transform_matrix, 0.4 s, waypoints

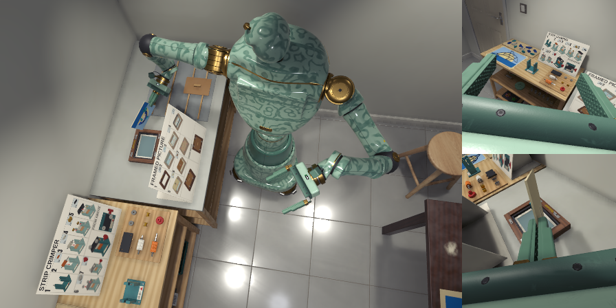R 138 -621 181, 91 -24 -35, -26 -96 -3, 1. L 494 137 609, 67 -72 -19, -74 -65 -14, 110. Base. Camera 740 141 1659, -30 -17 -94, -32 94 -7
right matrix: 0.332 -0.264 0.906 0.138 -0.115 -0.964 -0.238 -0.621 0.936 -0.025 -0.350 0.181; gripper: 0.001
left matrix: 0.020 -0.744 0.668 0.494 -0.236 -0.653 -0.720 0.137 0.972 -0.143 -0.189 0.609; gripper: 0.110
base: 0.000 0.000 0.000

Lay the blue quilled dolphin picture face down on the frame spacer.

right matrix: 0.406 0.055 0.912 0.173 0.412 -0.902 -0.129 -0.629 0.816 0.429 -0.389 0.172; gripper: 0.000
left matrix: 0.021 -0.744 0.668 0.494 -0.236 -0.653 -0.720 0.137 0.972 -0.143 -0.189 0.609
